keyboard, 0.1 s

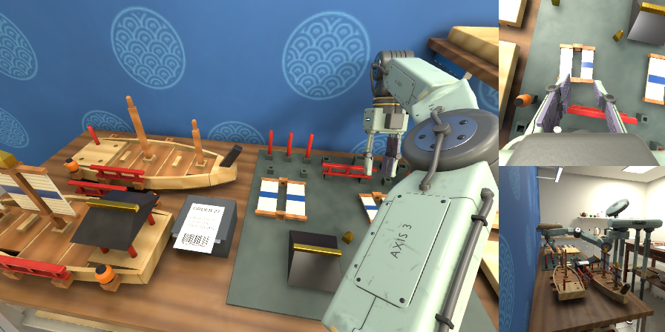R 328 395 459, -3 87 -49, -100 -5 -2, 40. Base. Head 29 40. Camera 497, 0 65 76, 100 0 0

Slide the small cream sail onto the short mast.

> d4 f8 s2 e1
